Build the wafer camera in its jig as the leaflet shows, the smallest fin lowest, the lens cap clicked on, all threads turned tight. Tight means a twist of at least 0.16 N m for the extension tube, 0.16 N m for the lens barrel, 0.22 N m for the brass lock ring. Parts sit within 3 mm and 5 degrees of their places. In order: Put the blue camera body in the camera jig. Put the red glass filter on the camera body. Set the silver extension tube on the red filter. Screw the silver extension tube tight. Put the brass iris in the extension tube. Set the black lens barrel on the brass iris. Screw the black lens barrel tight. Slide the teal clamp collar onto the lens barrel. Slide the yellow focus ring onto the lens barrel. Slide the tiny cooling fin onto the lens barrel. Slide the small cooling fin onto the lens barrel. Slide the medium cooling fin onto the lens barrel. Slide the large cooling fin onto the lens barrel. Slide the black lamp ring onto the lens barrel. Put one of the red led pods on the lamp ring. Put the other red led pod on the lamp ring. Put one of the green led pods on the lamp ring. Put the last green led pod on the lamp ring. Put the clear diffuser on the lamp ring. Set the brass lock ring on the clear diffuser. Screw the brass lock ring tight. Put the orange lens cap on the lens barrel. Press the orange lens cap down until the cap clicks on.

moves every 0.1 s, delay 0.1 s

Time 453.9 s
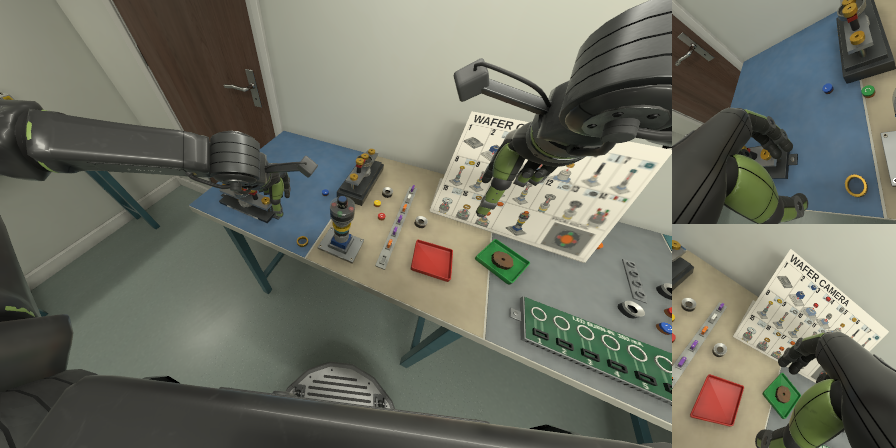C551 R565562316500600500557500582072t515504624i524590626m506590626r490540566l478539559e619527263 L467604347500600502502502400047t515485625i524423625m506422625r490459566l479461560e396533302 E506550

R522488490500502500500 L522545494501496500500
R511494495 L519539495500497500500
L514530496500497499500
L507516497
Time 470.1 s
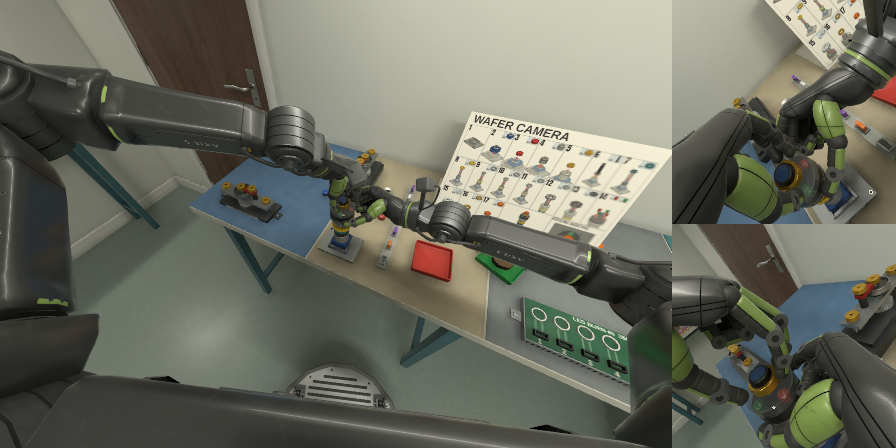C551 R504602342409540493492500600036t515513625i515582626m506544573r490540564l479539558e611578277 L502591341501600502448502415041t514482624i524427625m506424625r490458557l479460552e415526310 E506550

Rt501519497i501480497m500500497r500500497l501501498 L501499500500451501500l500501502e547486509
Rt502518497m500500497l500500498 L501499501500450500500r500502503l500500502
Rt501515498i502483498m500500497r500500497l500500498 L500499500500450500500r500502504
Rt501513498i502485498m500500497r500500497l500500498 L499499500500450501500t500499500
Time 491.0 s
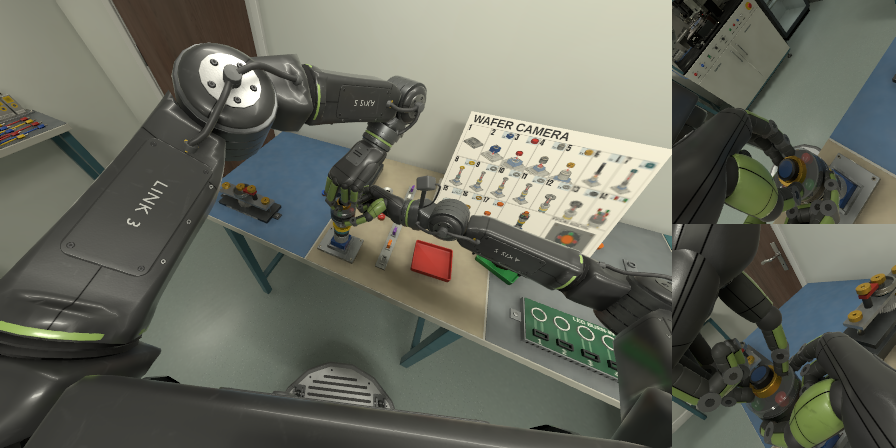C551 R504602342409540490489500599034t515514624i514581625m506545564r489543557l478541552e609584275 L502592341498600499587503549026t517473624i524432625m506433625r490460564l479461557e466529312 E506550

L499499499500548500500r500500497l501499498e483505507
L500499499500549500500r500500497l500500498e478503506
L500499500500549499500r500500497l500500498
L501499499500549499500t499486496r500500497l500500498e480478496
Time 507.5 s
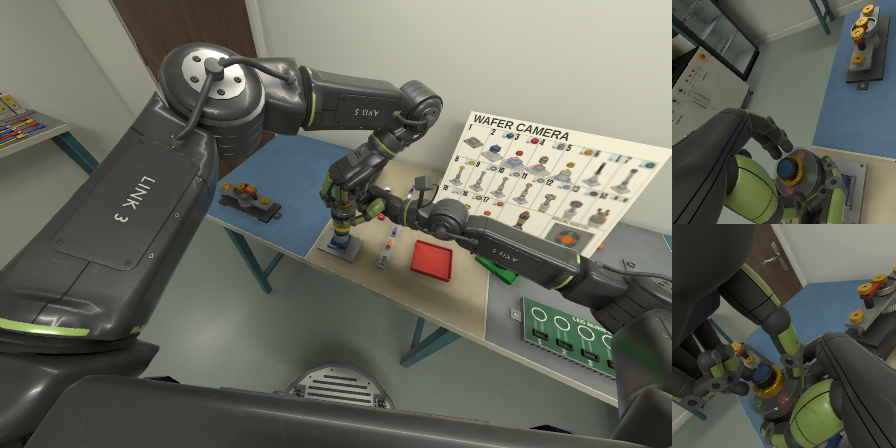C551 R503602342409540490489500599035t514514624i514581625m506545563r490543556l478542551e609585275 L503591342498600500596502527044t515483624i524424625m506423625r490460566l479461560e465529313 E506550

R498498498t505509499i501490499 L496501497
R497498498 L496500498500500500500m500505500
R496498498 Lt500497500i500503500m500505500
Lt500497500i500503500m500505500
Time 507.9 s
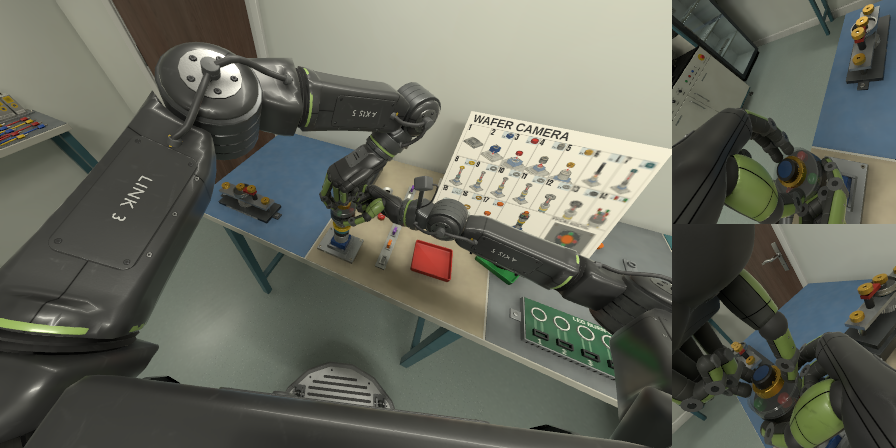C551 R503602342409540490489500599035t514514624i514581625m506545563r490543556l478542551e608585275 L502592342498600500596502527036t515479624i524428625m506428625r490460566l479461560e464529313 E506550

Lt500497500i500503500m500505500
Lt500497500i500499500m500499500
L499499498500502500500t500497501
L499499499500513500500t500497500e496503502
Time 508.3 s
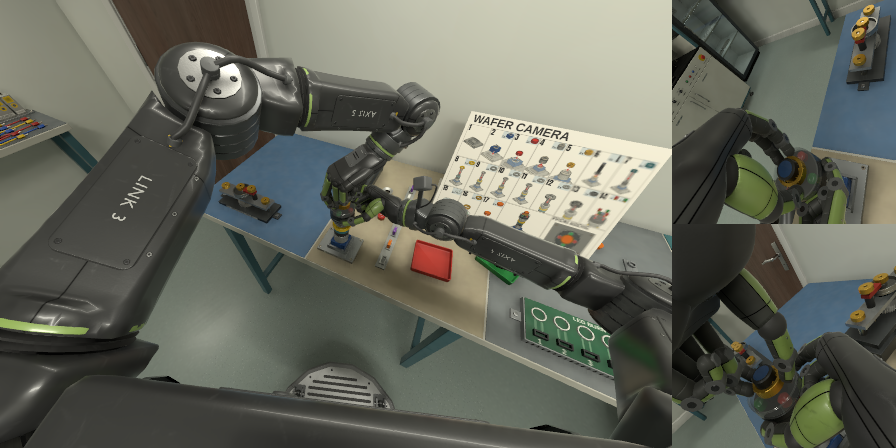C551 R503602342409540490489500599035t514514624i514581625m506545563r490543556l478542551e608585276 L502592342498600499596502526030t515475624i524429625m506431626r490460566l479461560e464529313 E506550

L499499499500525500500t500496500e489504504
L499499498500535500500t499495500i500499501e483505506
L500498498500541500500t499500500m500501500e483492501
L500499499500543499500t500490497i499505499m500507498r500500499l500500499e486472492
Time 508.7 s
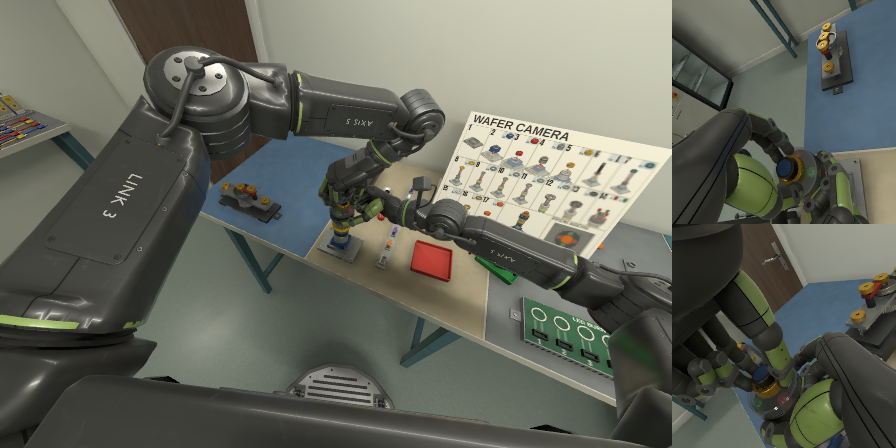C551 R502602342409540490489500599035t514514624i514581625m506545563r490543556l478542551e608585275 L502592342497600500599503486029t516472625i524427626m506428626r490460566l479461560e457529314 E506550

L499500498500543500500t502479492i499512497m500513495r500500497l500500497e483469490
L499499498500543500500t503468486i498516495m500518493
L500499498500542500500t502470487r500500497l501500497e469495501
L499499499500535499500t500473490i498513497m500515495r500500497l501499498
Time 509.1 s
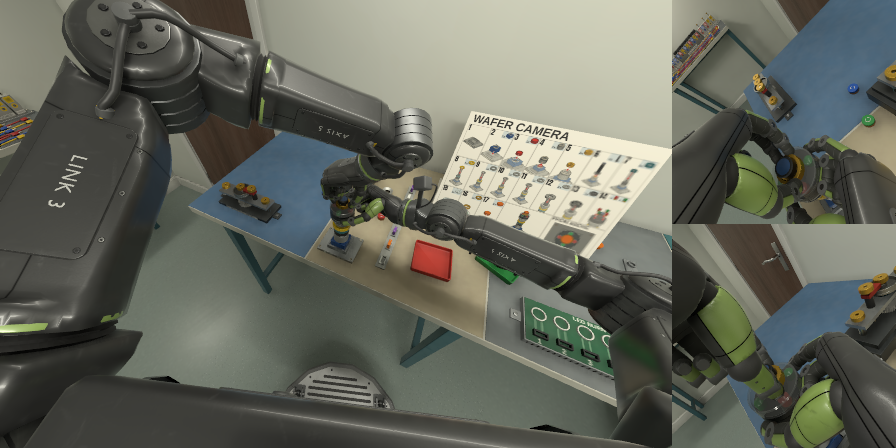C551 R503602343409540490489500599035t514514624i514582625m506545563r490543556l478542551e608585276 L502592342498600501570503429024t517469624i524430625m506430625r490460563l479461557e447520312 E506550

L499499499500527499500t500477491i499511497m500514495l501499498
L500498499500524499500t500473490i499513497m500515495r500500497l500500498
R498497497 L501499498500523500500t501470487i499515496m500517494l500500498
L501499498500523500500r500500497l500500498
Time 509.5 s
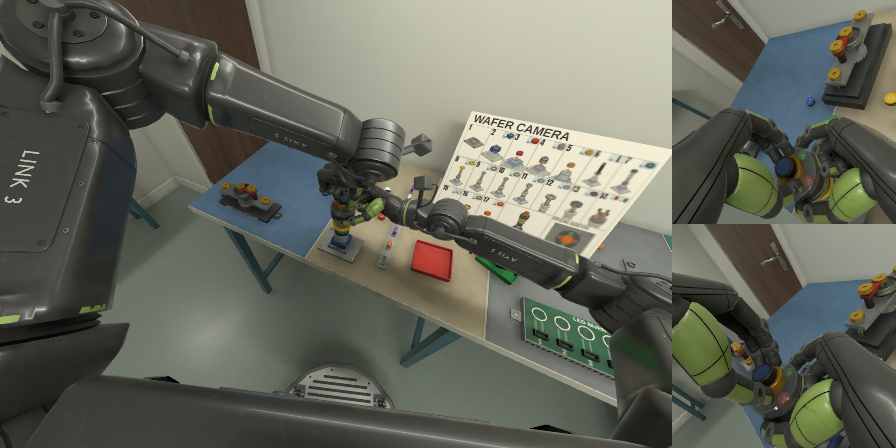C551 R503602343409540490489500599035t514514624i514582625m506545563r490543556l478542551e609585275 L502592341499600502539502408024t517469624i524430625m506430625r491460561l479460555e440519312 E506550

L500499499500523499500t500470487i498514496l500499498
L500499499500523499500r499499498
L500499499500521499500
L500499499500513499500l500499499
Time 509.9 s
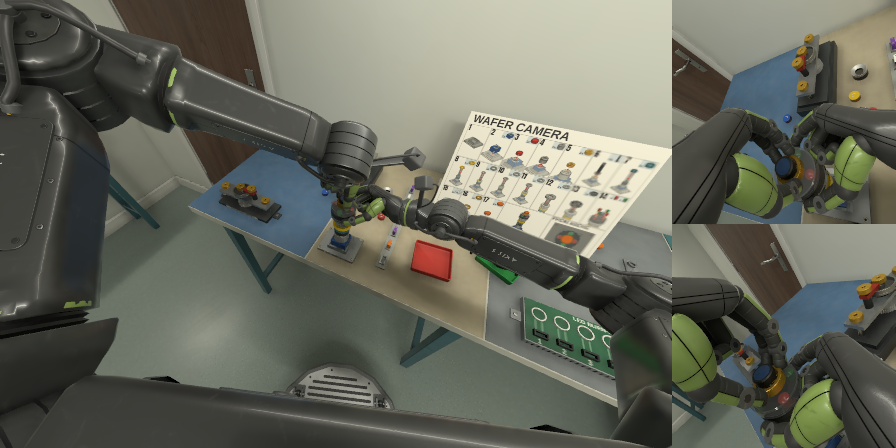C551 R503602343409540490489500599035t514514624i514582625m506545563r490543556l478542551e609585275 L502592341499600502501502400024t516469624i524430625m505430625r490460557l479459552e428521311 E506550

L501499499500505499500r500499499
hold
hold
Rt504508500 L501499499r500498499
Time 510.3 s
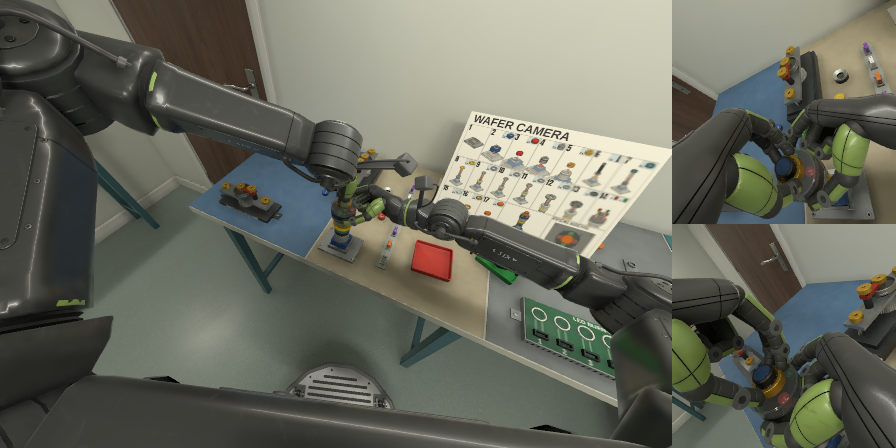C551 R503602343409540491490500599035t514514624i514582625m506545563r490543556l478542551e609585275 L502592341500600502492502400024t516469624i524430625m505430625r490459557l478458551e427521311 E506550

L500499499500501500500
L500499499500510500500
L501499499500519499500
L500499499500523499500
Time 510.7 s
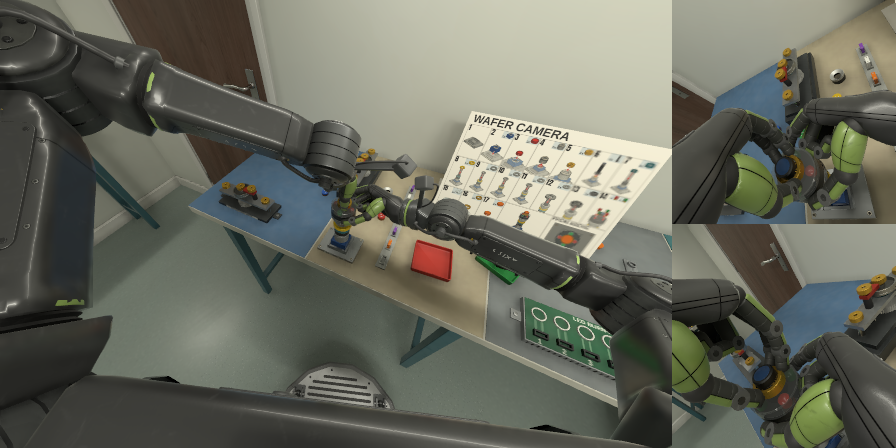C551 R503602343409540491490500599035t514513624i514581625m506545563r490543556l478542551e609585275 L502592341499600502482502402024t516469624i524430625m505430625r490457556l478458551e422522310 E506550

L500499499500525499500e479506496
L501499499500525499500t499471487
L501499499500523499500
L501499499500515499500
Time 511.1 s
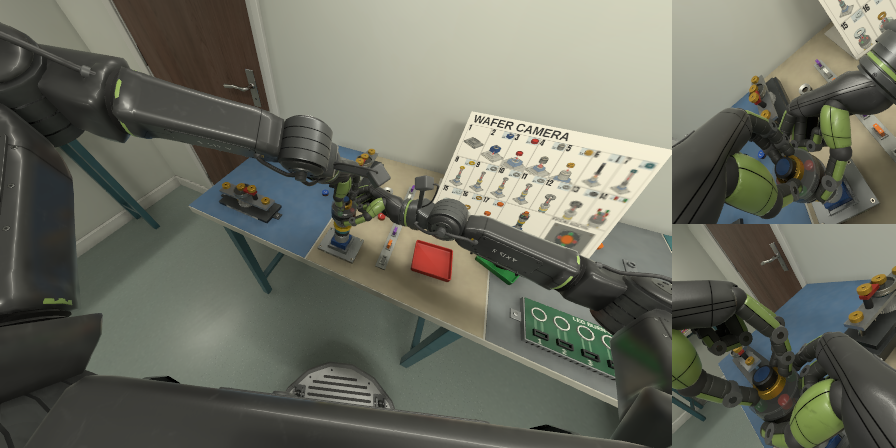C551 R503602343409540491490500599035t514513624i514581625m506545562r490543556l478542551e609585275 L502592341500600503448502414024t516469624i524431625m505431625r490457556l478458551e414525309 E506550

hold
hold
hold
L502499498499511499500
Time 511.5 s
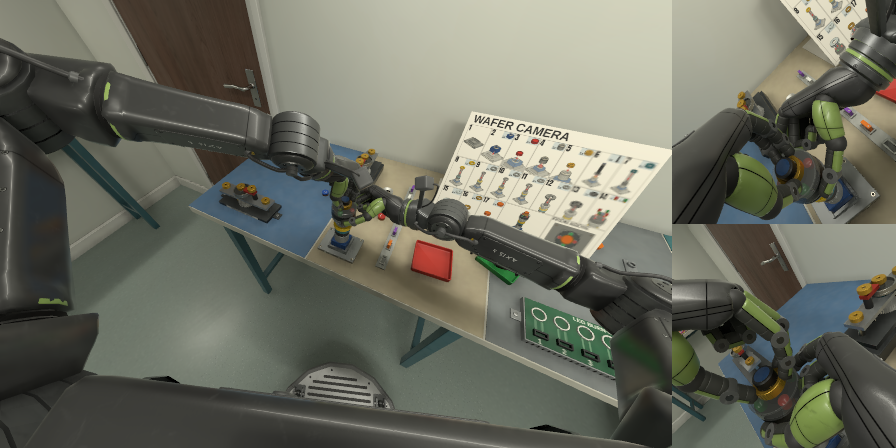C551 R503602343409540491490500599035t514513624i514581625m506545562r490543556l478542551e609585275 L502592341501600503441503419024t516470624i524431625m505431625r490457556l478458551e413525308 E506550

L501499498499521499500
L501499499500516499500
Rt506511499 L501499499
hold
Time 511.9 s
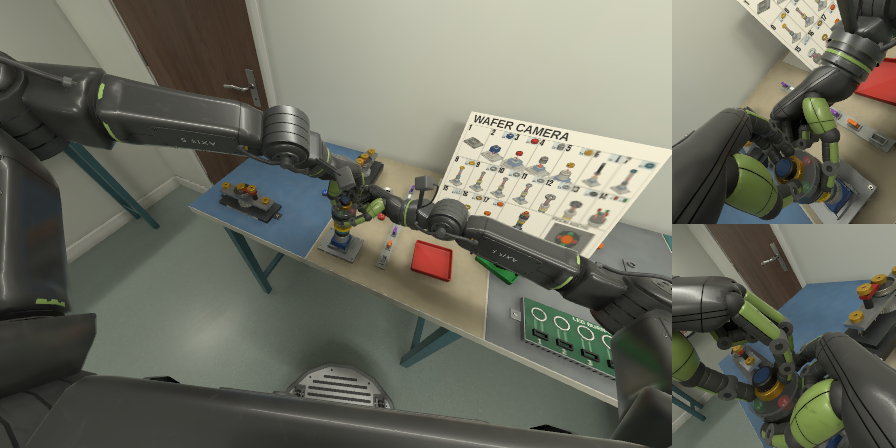C551 R503602343409540491490500599036t513512624i514580625m506545562r490543556l478542551e609585275 L502592341501600502426503432024t516470624i524431625m505431625r490457556l478458551e410527308 E506550

hold
L502498498t499484495i499506499m501508497
L501497498t501500500i500500501m500501500
Lt500502500i500498500m500498500
L501497498499499499500t500503500i500496500m500496500
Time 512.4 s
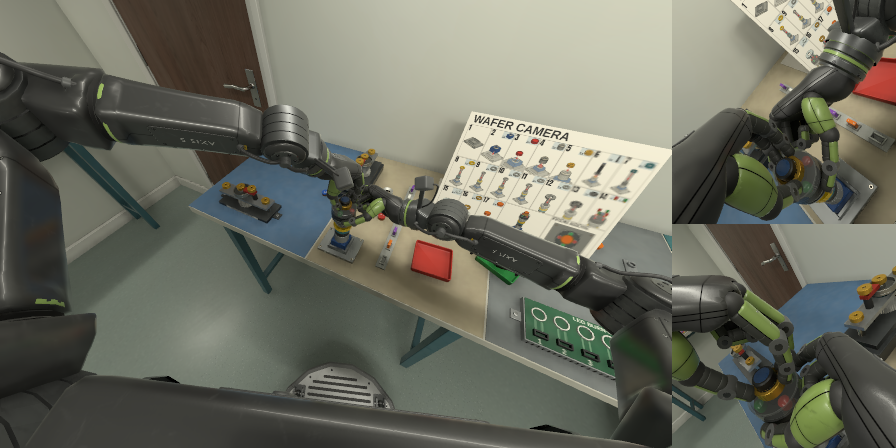C551 R503602342409540490489500599036t513512624i514580625m506545563r490543556l478542551e609585275 L502592341502600503426503433027t516472624i524430625m505430626r490457556l478458551e409527307 E506550

L501498498499489500500t500509500i500492500m500492500r500501502l500501501
L500499499499479500500t500510500i500495500m501494500r500503503l500502504
Rt505509500i501492500 L500499499500471500500t499509500m501497500r500502506l500501503e520488504
L501499499500466500500t499503500r500501504l501501505
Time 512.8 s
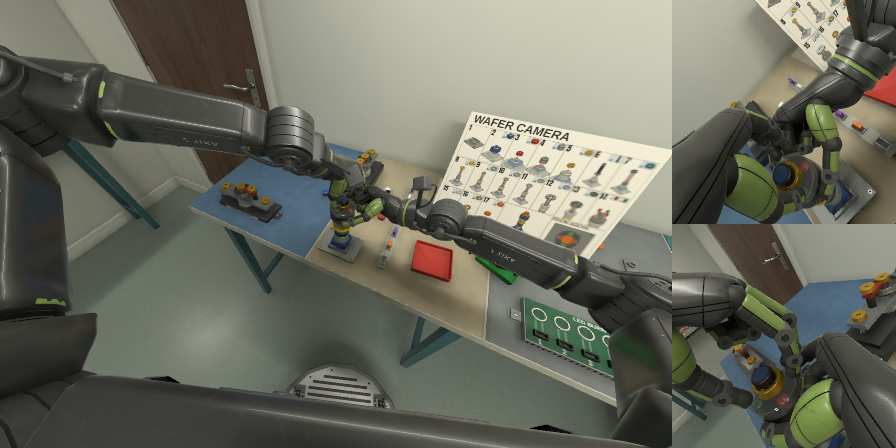C551 R503602342409540490489500599035t514513624i514581625m506545563r490543556l478542551e609585276 L502592341502600502441502419043t516482624i524424625m506423625r490459558l478460553e414524308 E506550

L501499500500464501500
Rt505509499i502489499 L500500500500466501500r500500502l501501504
Rt505510499i502488499 L500499500501478500500r500500502l500500502
L500499499500492500500r500500502l500500502
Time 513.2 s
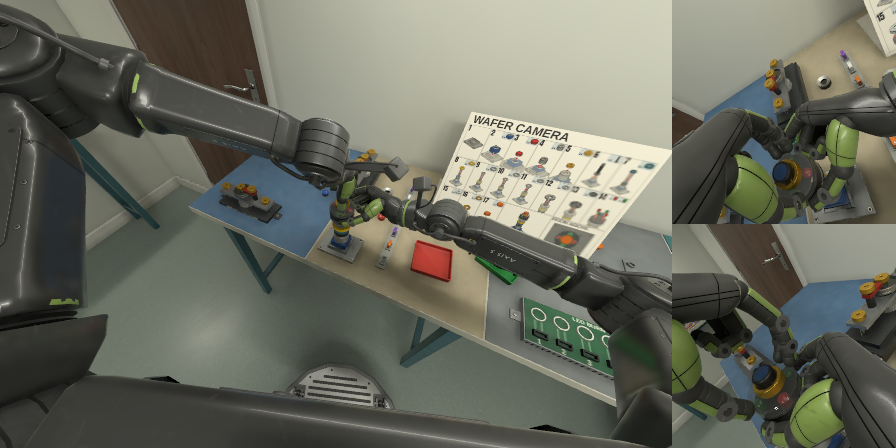C551 R502602342409540490489500599035t514514625i514582625m506545563r490543556l478542551e608585276 L502592341500600503486503401045t515483624i524424625m506423625r490460563l479461558e425521311 E506550

Lr500500502
Ri501489499 L498499498r500500502
Lr500500502
hold
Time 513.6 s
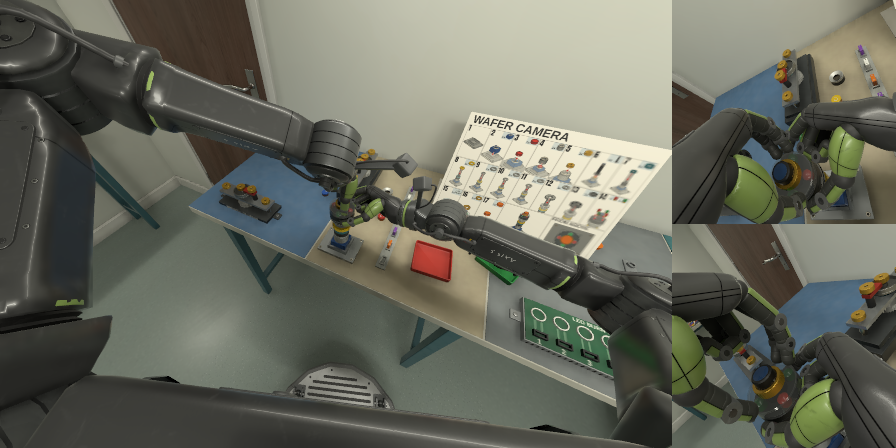C551 R503602342409540490489500599035t514514625i514581625m506545563r490543556l478542551e608585276 L502592341500600502490502401045t515483624i524424625m506423625r490460565l479461559e426521311 E506550

Rt505509499i501490499 L499499499t500495500i500504500m500505500
L498500499
Rt505508499 L496500500i500504500m500505500
Lt500496500i500504500m500505500
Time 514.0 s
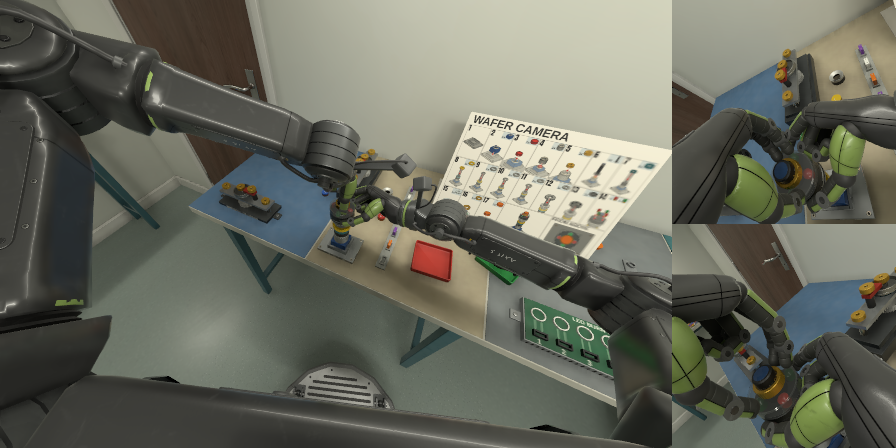C551 R503602342409540490489500599035t514513624i514581625m506545563r490543556l478542551e608585276 L502592341500600502489502401037t515479624i524428625m506427626r490460566l479461559e426521311 E506550

Li500504500m500505500
Ri502491500 Lt500496500i500504500m500505500
Lt500496500i500504500m500500499
Lt500496500i500504500
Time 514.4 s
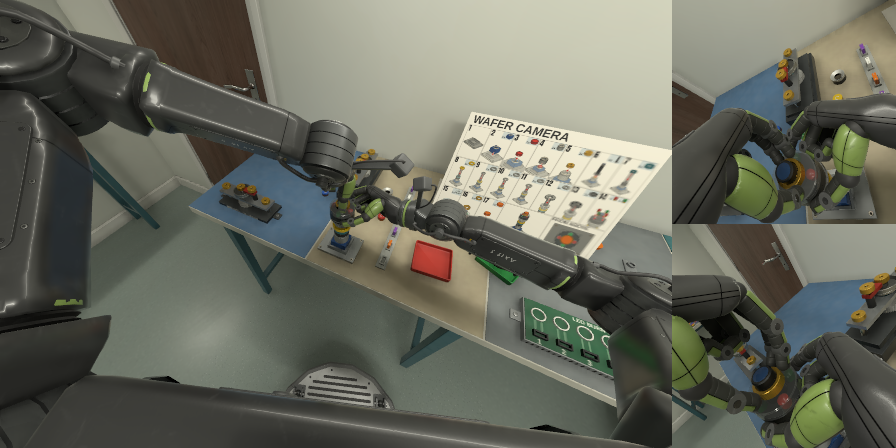C551 R503602342409540490489500599035t513513624i514581625m506545563r490543556l478542551e608585276 L501592341500600502489502401029t515476624i524432625m506431626r490460566l479461559e425521311 E506550

L499499498500502500500t499500500i500499500m500502499
Rt506510499i501490499 L499500498500510500500t501489497i499505499m500509498r500500499l500500499
Rt506511499 L499500499500519500500t502479493i499510497m500513496r500500497l500500497
L499500499500524499500t502477493i499512497m500513496l501500497
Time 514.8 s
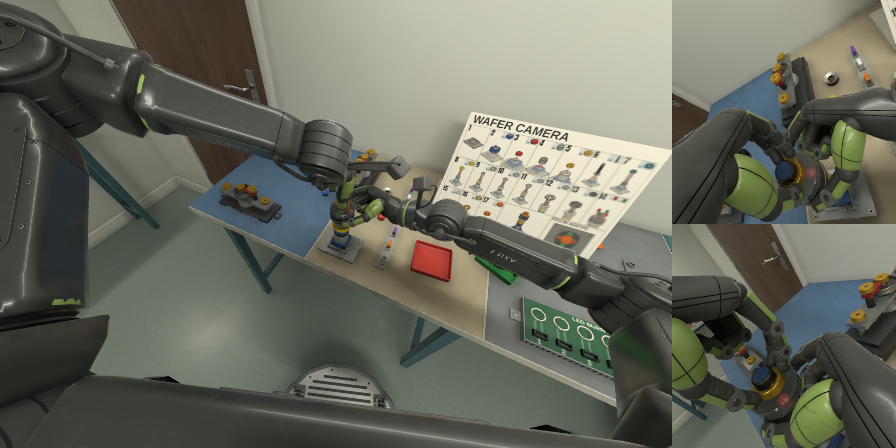C551 R503602342409540490489500599035t513513624i514581625m506545563r490543556l478542551e608585276 L501592341500600502479502402026t516474624i523433625m506432625r490460565l479461559e423521310 E506550

L499499498500525499500t500478493r500500497e479506495
L499499498500525500500t498475492i498513496m500513495r500500497l501499498
Rt506510499i501492499 L500499498501523500500t497472490i498515496m500514495l500500498
L500499498501515499500t497469488i498516495m500516494r500500497l500500498
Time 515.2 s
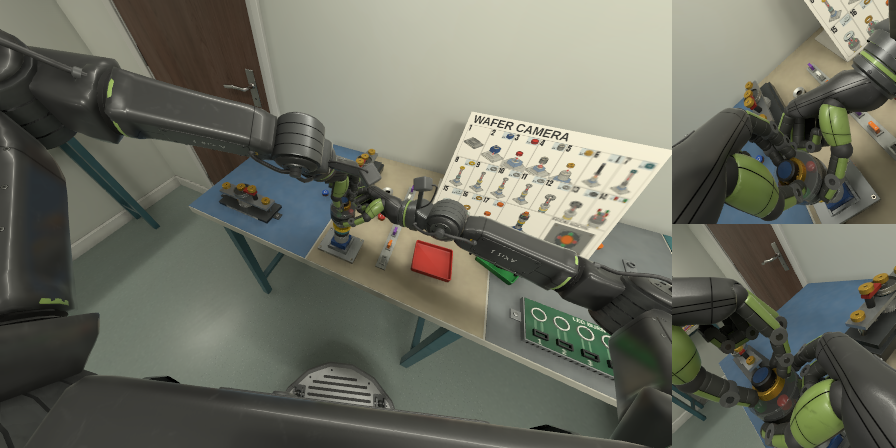C551 R503602342409540490489500599036t513512624i514581625m506545563r490543556l478542551e609585275 L501592341501600502443502418024t520473624i524434625m506433625r490460561l479460555e413525308 E506550

Rt505509500 L500499498500506499500r500500497l500500498
Ri501493500 Lt496469488l500499498
Ri501492500 Lr500499497l500499498
Rt506511499i501491500 L500500498500502500500
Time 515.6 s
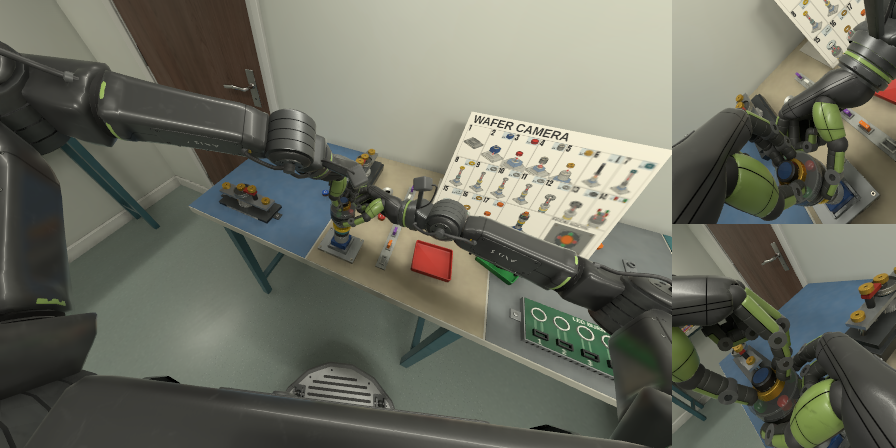C551 R503602342409540490489500599036t513512624i514581625m506545563r490543556l478542551e609585275 L501592341502600502439503421023t519472624i524435625m506434625r491460558l479460553e412525308 E506550

Rt506512499i501489500 L499502498500510501500t497471489i498512496l500499498
Rt506513498i502487499 L498504499500517500500t502474489r499499499
Rt506512499 L498503499500513500500
Ri502488499
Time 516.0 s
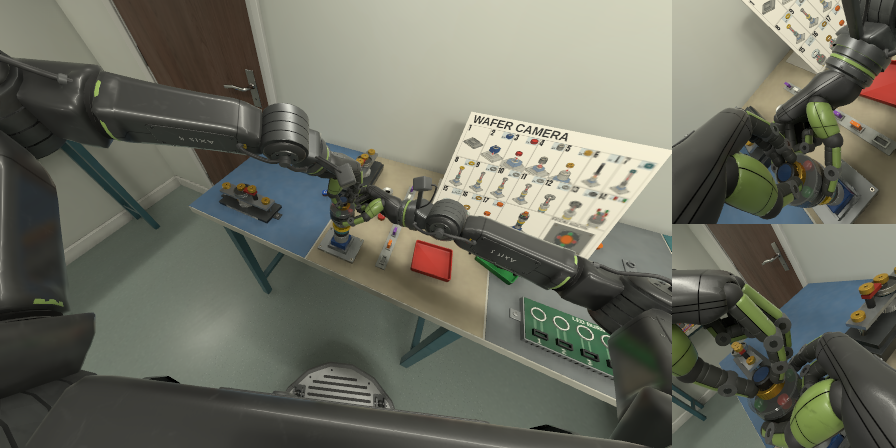C551 R503602343409540490489500599035t514513624i513582625m506545563r490543556l478542551e608585276 L501591342502600502427503432016t518468623i523439624m507434625r490458556l478459551e410526307 E506550

Rt506511499
Rt506510499i502490499
Lt500475490i498510496m499515493r500499500
Rt506509499 Lt499484494i499504498m499509495r500500501l500501501
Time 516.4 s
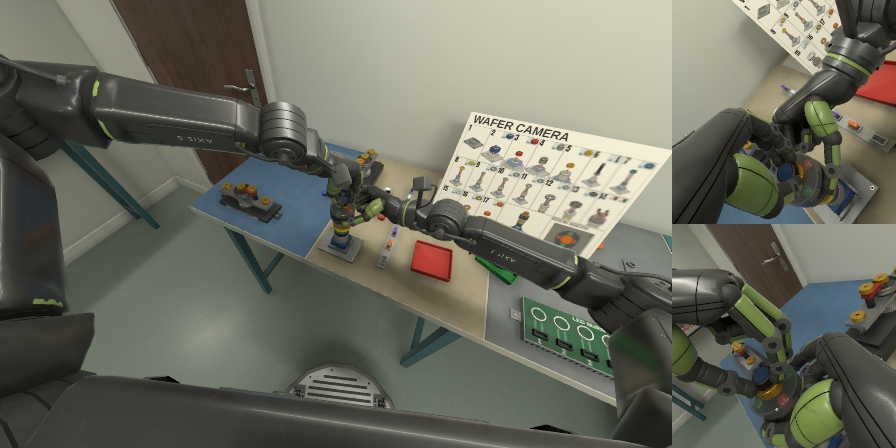C551 R503602342409540490489500599035t514513624i514581625m506545563r490543556l478542551e608585276 L501591341502600502426503433016t519468623i523439624m506434625r490458556l478458551e409527307 E506550

Lt497502500i500493501m500497499r500501506l501502506
Rt506510499 Lt496515501i501485501m500489500l501502505
L500503499t496518502i501484502m501488501l500501503
Rt506510499i501489499 Lt497519502m500490501r500500502l500500502
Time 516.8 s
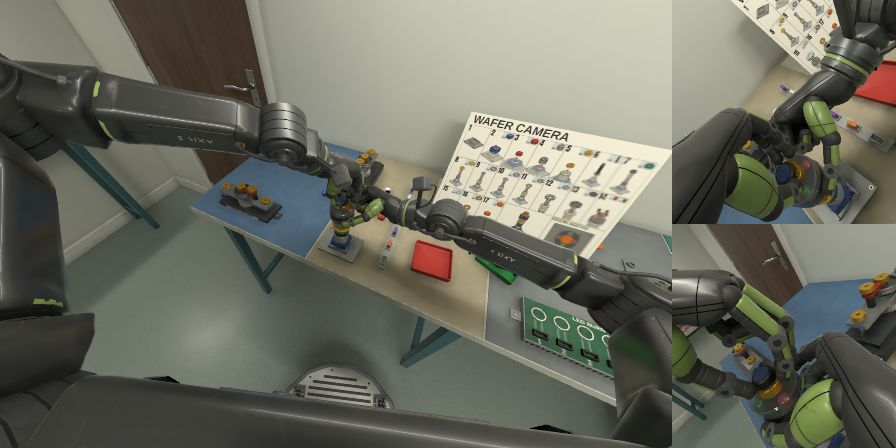C551 R502602342409540490489500599035t514513624i514582625m506545563r490543556l478542551e608585276 L502592341502600502426503433038t516479624i524426625m506425625r490459562l479461556e409527307 E506550

Lt499508500m500497500r500500502
Lt500501500i500499500r500500502
Lr500500502l500500502
Lt500498500i500501500r500500502
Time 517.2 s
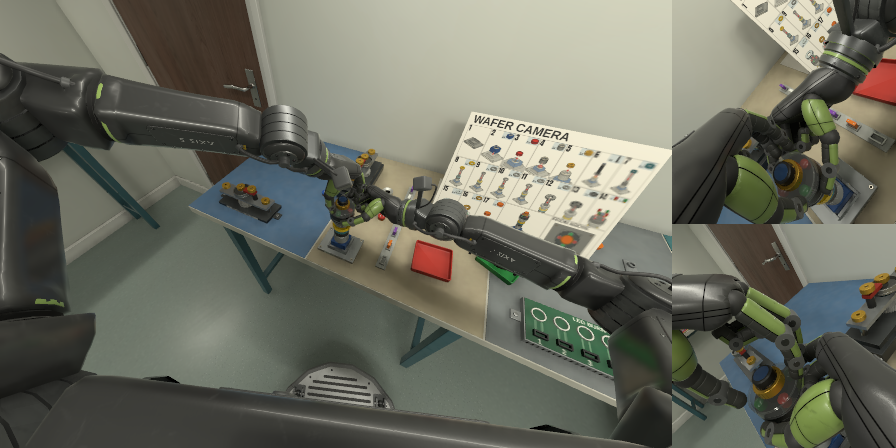C551 R503602342409540490489500599035t514513624i513582625m506545563r490543556l478542551e608585276 L502592341502600502426503433049t515485625i524422626m506422625r490459564l478461558e409527307 E506550

hold
Lr500501501l501500501
hold
L499498499
L499496499
L500494498
L500492498
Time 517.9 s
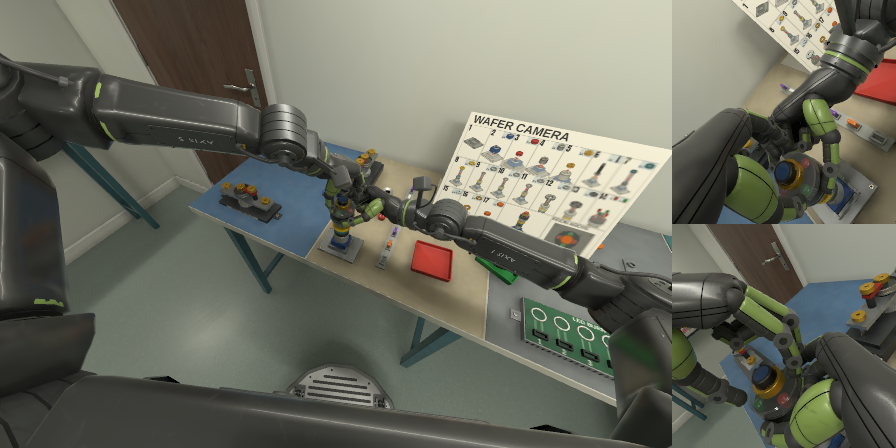C551 R503602342409540490489500599035t514513624i513582625m506545563r490543556l478542551e609585276 L501592341502600502426503433047t515485624i524423626m506422625r490460566l479461559e409527307 E506550

L500491498
L500489499
L500487499
L500485499
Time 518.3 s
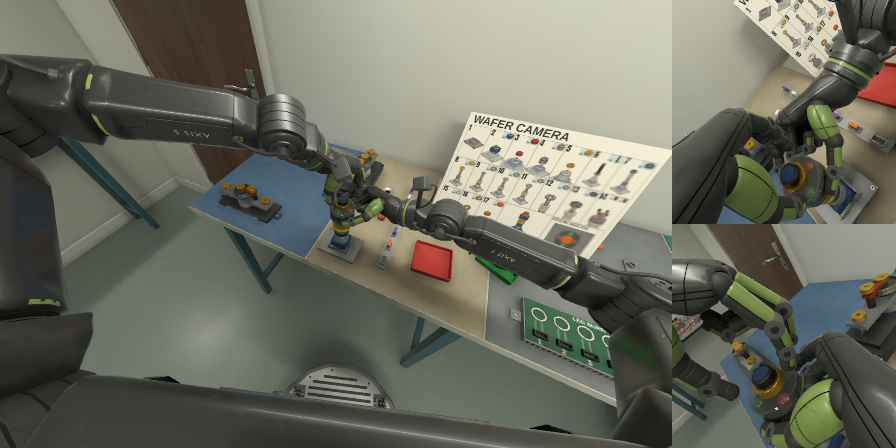C551 R503602342409540490489500599035t514513624i513582625m506545563r490543556l478542551e609585276 L501588341502600502426503433047t515485624i524423626m506422625r490460566l479461559e409525306 E506550

L499483499e501491496
L499483499
L500489498
Rt505509499i502490499
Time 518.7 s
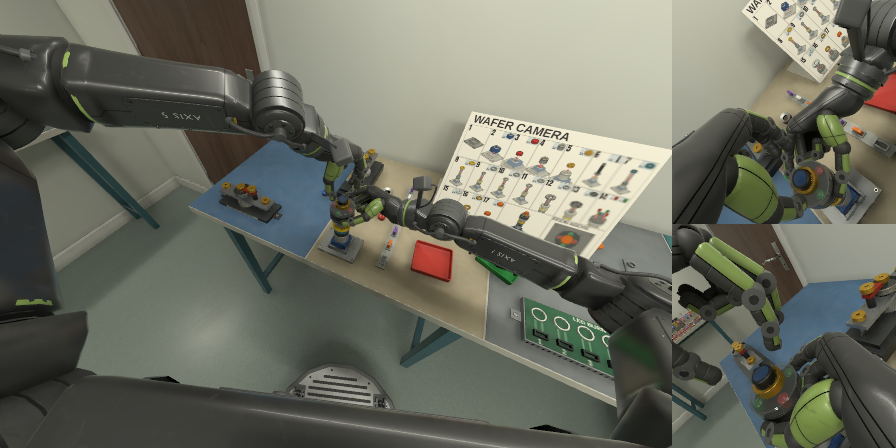C551 R503602342409540490489500599035t514513624i513582625m506545563r490543556l478542551e608585276 L501582341502600502426503433047t515485624i524423626m506422625r490460566l479461559e409522305 E506550

hold
L500499499
Rt504507500i501492500 Lt500499500i500501500
Rt501502500i500498500 L499498498t501495500i499503500m500502500r500500499l500500499
Rt500499500i500501500 Lt500499500i500501500m501500500r500500501l500500501
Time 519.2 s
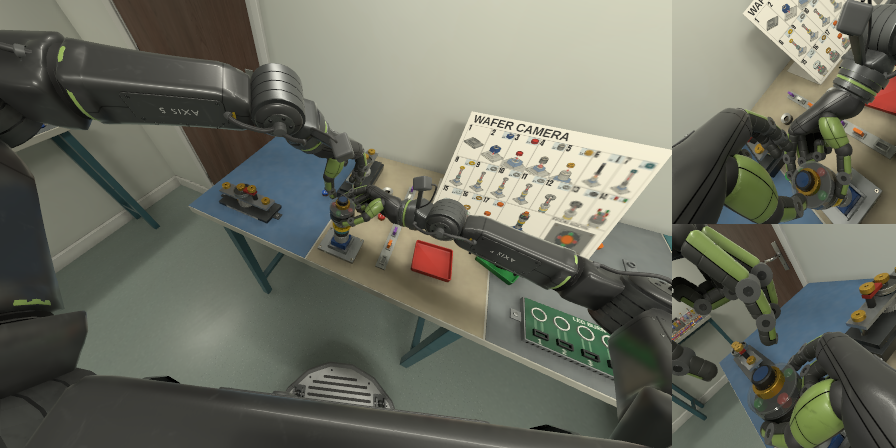C551 R503602342409540490489500599036t513513624i514582625m506545563r490543556l478542551e608585276 L501581341502600502426503433045t515483624i524424626m506422625r490460566l479461559e409522304 E506550

Rt500497500i500503500 L500498499t500499500m500501500l500500501
Rt501495500i500505500 Lt500501500r500500501
Rt502488500i501511500m500499505r500499502l501498502
Rt501491500i501508500m500498507r500498506l500499502
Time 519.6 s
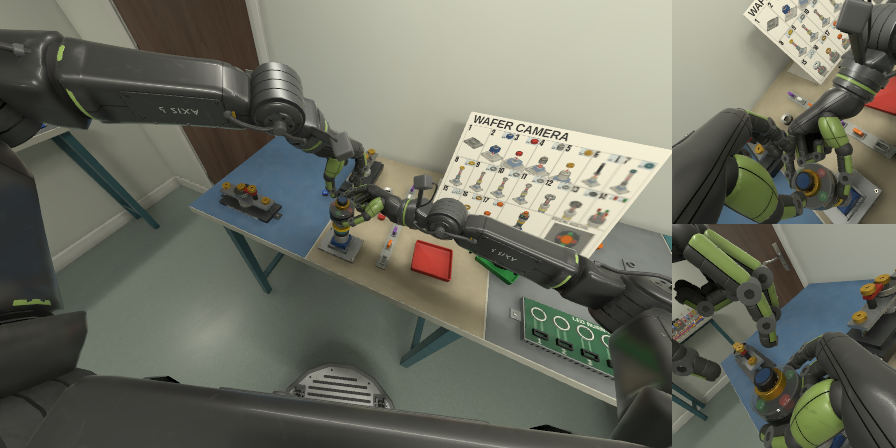C551 R503601342409540490489500599042t514508624i514586625m506545563r490543556l478542551e609585276 L502580341502600502426503433044t515482624i524424626m506423625r490460567l479461560e409522305 E506550

Rt501495500i501504500m500499507r500499504l501498505 Ll500500499
Rm500498505r500499503l500500504
Rm500500505r500500502l500499502
Rm500501505l500500502
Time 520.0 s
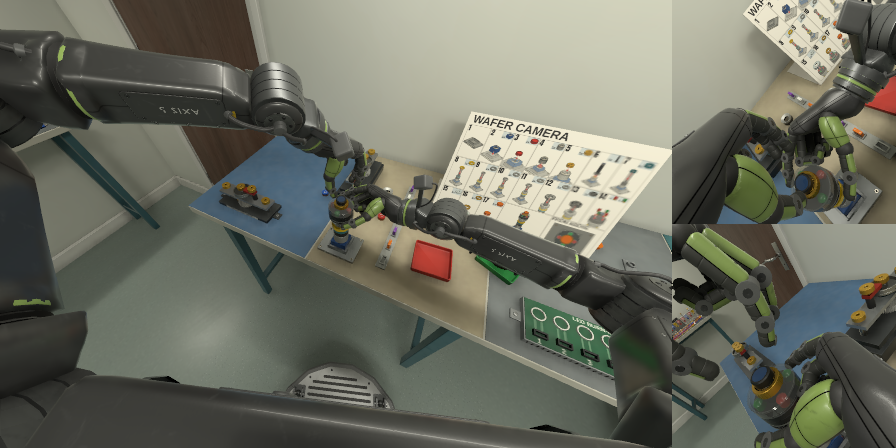C551 R503601342409540490489500599051t515501624i515593625m506542572r490541562l478540556e609585276 L501581341502600502426503433044t515483624i524424626m506423625r490460567l478461559e409522305 E506550

Rr500500502
Rm500502504r500500502 L499498499
Rr500500502l500500502 L499495499
R500499499r500500502 L499492499
